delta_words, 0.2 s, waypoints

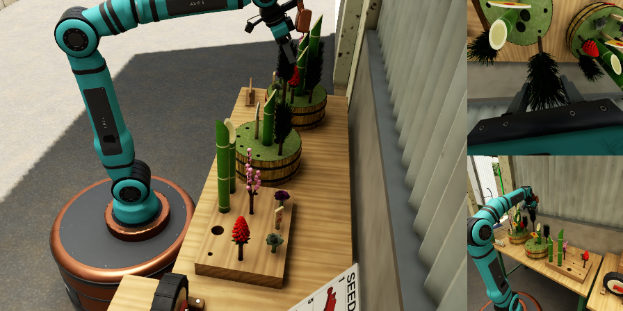R 178 565 1246, 41 91 4, -10 0 100, 59. Camera 971, 0 62 79, 100 0 0

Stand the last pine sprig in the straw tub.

R right 12 down 56 away 4 ccw 1 close 4
